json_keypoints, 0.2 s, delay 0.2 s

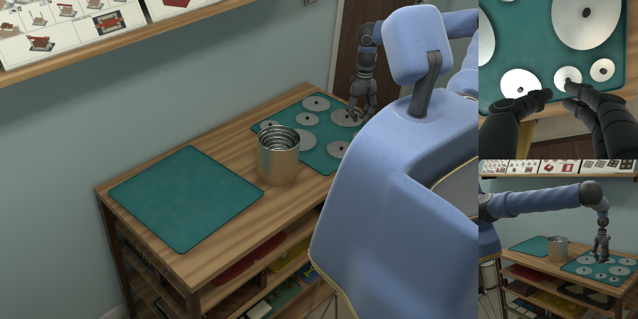R 636 -582 958, -9 3 -100, -22 -98 -1, 16, tips 0 -20 177, 15 19 178, -15 18 178. Base. Camera -423 816 2081, 63 -46 -63, -59 -80 -1
{"arm": {"points": [646.1, -585.2, 1077.6, 639.6, -564.1, 958.3, 631.7, -599.4, 958.0], "thumb": [0.0, -20.1, 176.6], "index": [15.2, 18.8, 177.9], "middle": [-15.2, 18.2, 178.2]}, "base": [0.0, 0.0, 0.000]}

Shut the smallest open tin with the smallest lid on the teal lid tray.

{"arm": {"points": [641.3, -684.1, 1037.4, 636.3, -663.6, 917.9, 626.4, -698.6, 917.9], "thumb": [0.0, -20.3, 176.6], "index": [15.2, 18.9, 177.8], "middle": [-15.2, 18.2, 178.0]}}
